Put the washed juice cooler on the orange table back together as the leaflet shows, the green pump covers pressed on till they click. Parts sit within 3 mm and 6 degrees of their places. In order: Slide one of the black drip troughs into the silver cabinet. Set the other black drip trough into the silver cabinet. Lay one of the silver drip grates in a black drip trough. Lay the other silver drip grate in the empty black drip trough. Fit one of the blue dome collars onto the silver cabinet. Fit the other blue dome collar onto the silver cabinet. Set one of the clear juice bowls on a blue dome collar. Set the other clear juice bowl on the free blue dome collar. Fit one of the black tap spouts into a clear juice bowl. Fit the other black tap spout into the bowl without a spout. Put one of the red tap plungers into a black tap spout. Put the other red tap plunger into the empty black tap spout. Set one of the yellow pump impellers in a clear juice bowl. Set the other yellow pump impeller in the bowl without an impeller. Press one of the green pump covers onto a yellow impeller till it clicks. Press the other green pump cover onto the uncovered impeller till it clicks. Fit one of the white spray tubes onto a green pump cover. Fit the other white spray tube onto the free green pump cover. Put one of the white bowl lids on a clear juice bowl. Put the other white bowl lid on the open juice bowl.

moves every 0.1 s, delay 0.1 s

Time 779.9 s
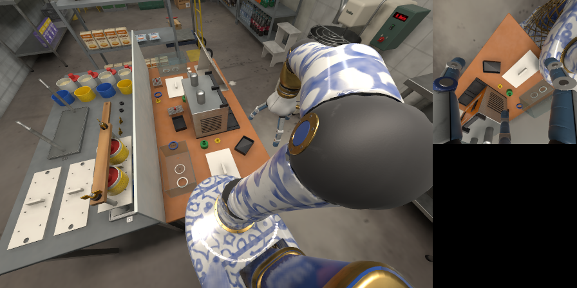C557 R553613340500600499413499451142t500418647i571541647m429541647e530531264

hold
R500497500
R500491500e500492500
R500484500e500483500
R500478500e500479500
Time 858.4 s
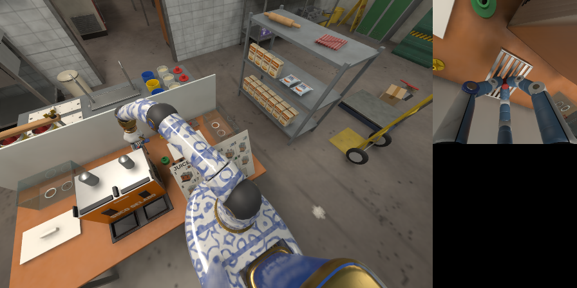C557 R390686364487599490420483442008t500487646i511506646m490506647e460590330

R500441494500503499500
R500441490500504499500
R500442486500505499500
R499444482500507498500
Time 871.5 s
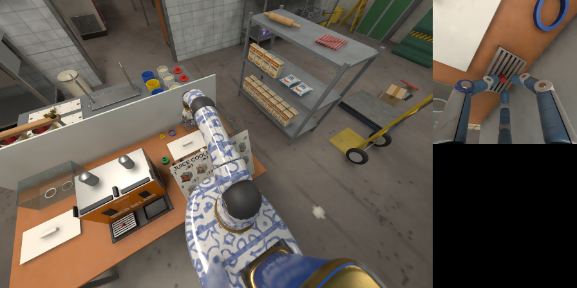C557 R456709428489598518444479580027t500479647i519511647m481511647e489604353

R500508500
hold
Rt500499500
Rt500498500
Rt500502500i497498500m502499500
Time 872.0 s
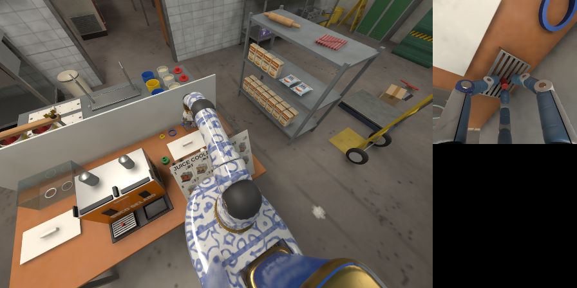C557 R456711429488598518444479580026t500480646i519511647m481511647e489607353

Rt500504501i495497500m504497500
Rm504497500
Rt500504500i495497500m505497500
Rt500505500i495497500m505498500
Rt500506500i495497500m505498500
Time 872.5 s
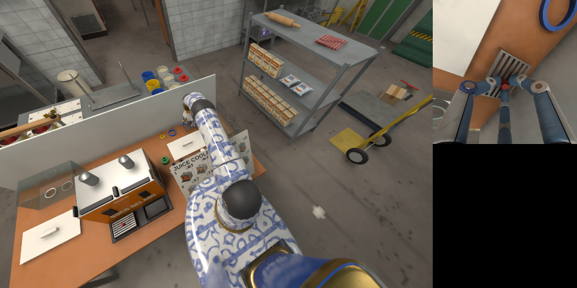C557 R456712428488598518444479580016t500484647i514508647m485508647e489607353

Rt500505500i495497500m505497500
Rt500502498i497498498m503498498
Rt500505496i492495495m507495495
Rt500509495i489493492m511493493
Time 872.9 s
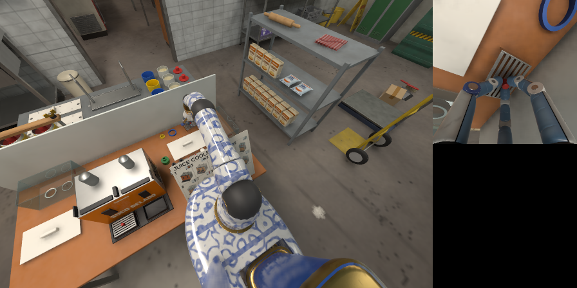C557 R456712429488598518444479580010t500487647i511506648m488507647e489607353

R501498500t500510495i488493493m511493493
R501488500
R500477499i489494494
R498468496
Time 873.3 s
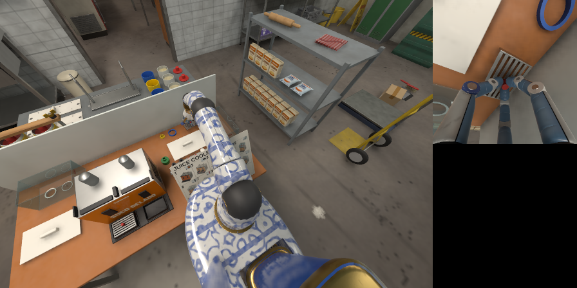C557 R456708428488598518445479580008t500488646i510505646m489506646e489605353

R496462491
R492455484501501500500
R490450477501501499500
R488449472
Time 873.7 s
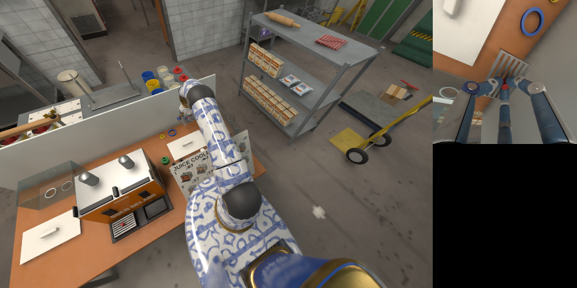C557 R454691423488597520445477580008t500488646i510505646m489506646e488589349

R487450469500501499500
R486452467
R485454465
R484457462500501499500
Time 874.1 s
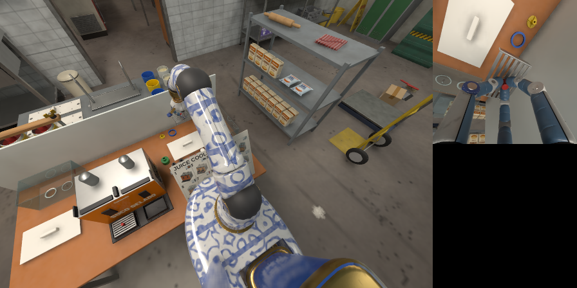C557 R448669410489597521446476581008t500488646i510505646m489506646e486567337

R482460460
R481464456
R480468454500501499500
R479474451
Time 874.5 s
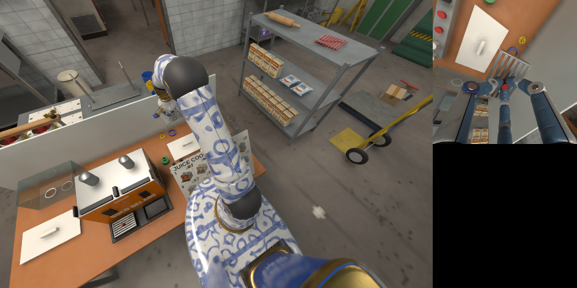C557 R440653392490597522447476581008t500488646i510505646m489506646e485552321

R478479449
R481486453500501499500
R483491459
R486496468
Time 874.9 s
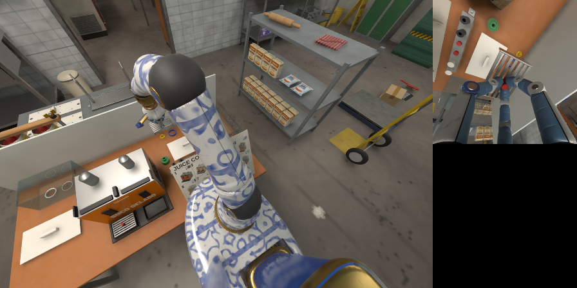C557 R432645371491597524448475582008t500488646i510505646m489506646e484543306

R491498479
R496499489
hold
hold
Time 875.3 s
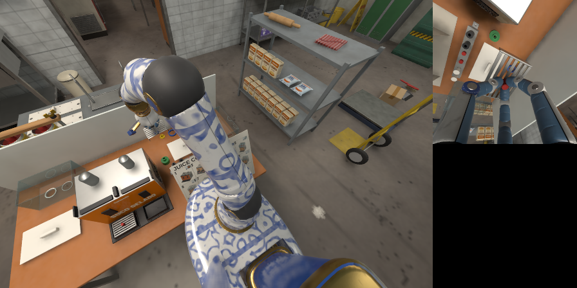C557 R428644363491597523448476582008t500488646i510505646m489506646e484541300

hold
hold
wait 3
Ri489495494 B497498500
B489492501
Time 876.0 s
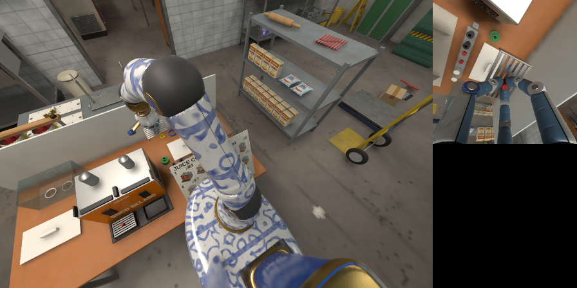C557 R428644363491597523448476582008t500488646i510505646m489506646e484541300

B478485502
B469480503
B465476503
B465476503
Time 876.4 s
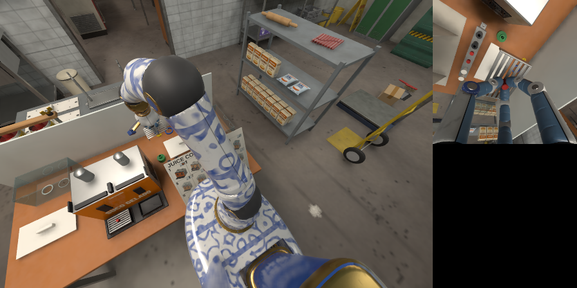C557 R428644363492597523448476582008t500488646i510505646m489506646e484541300

B468479503
B476484502
B486491501
R499501501500500499500
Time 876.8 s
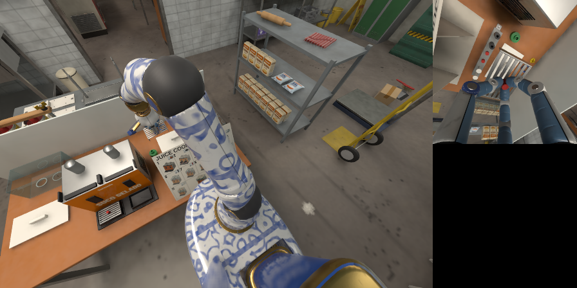C557 R428644363491597523448476582008t500488646i510505646m489506646e484541301

hold
hold
hold
hold
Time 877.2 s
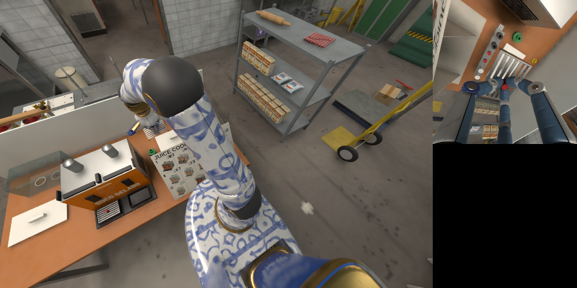C557 R428644363492597523448476582008t500488646i510505646m489506646e484541300

hold
R498492493
R496484484
R495484471500501500500
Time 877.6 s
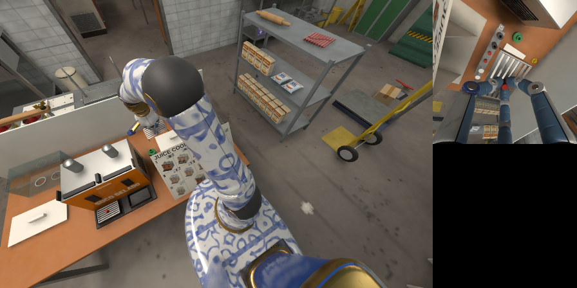C557 R428643362492597523448476582008t500488646i510505646m489506646e484541299

R495488460
R498492451500501499500
R501494446
R499496444500501499500
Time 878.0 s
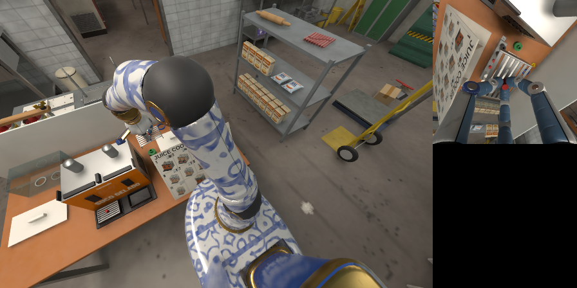C557 R426637346492597524449476582008t500488646i510505646m489506646e489536290

R495498445
R483502449500501500500
R472507454
R465515461499501499500
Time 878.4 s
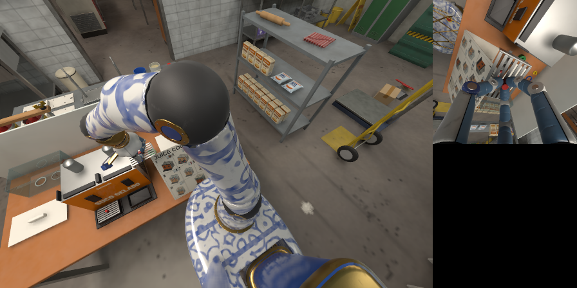C557 R423637322493597525450475583008t500488646i510505646m489506646e492534282

R463524467499501499500
R467533471500501500500
R473539474500501500500
R480545478500501500500
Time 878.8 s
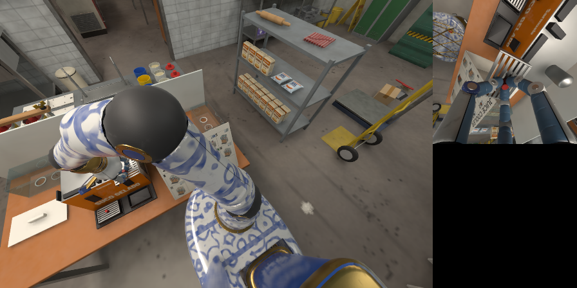C557 R408647307495597525451476584008t500488646i510505646m489506646e477541279

R486550482500501501500i488496494m510494495
R492553487500501501500
R496553492
R497548496500501501500
